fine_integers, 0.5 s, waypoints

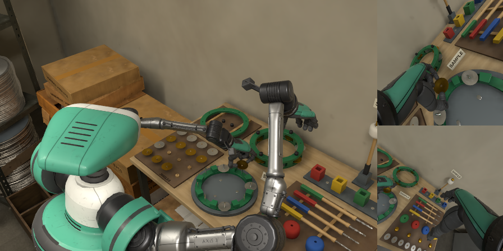R 536 -307 417, 0 0 -100, 100 0 0, 96, tips 15 -12 123, 21 106 124, 4 106 125, -13 107 122, -28 104 102. L 639 -50 66, 1 0 -100, -94 35 -1, 23, tips 16 -20 106, 16 -73 108, 6 -44 68, -10 -41 61, -21 -40 55. Base. Camera -223 -769 1107, 52 61 -60, 73 -68 -6
53554,-30673,41733,22205,22222,38,9600,1497,-1203,12307,2111,10564,12424,396,10632,12533,-1254,10668,12163,-2814,10436,10223,63866,-5019,6562,-17852,25812,-70,2305,1645,-2025,10635,1643,-7294,10810,628,-4367,6848,-964,-4119,6102,-2129,-4027,5485,0,0,0

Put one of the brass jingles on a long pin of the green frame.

53541,-30656,41737,22205,22220,35,9600,1492,-1200,12307,2113,10562,12425,393,10631,12533,-1256,10666,12164,-2815,10434,10224,63979,-4951,4172,-18352,26511,-1522,2035,1602,-2122,10609,1658,-7023,10738,626,-4368,6838,-972,-4130,6102,-2102,-3984,5521,4,0,0
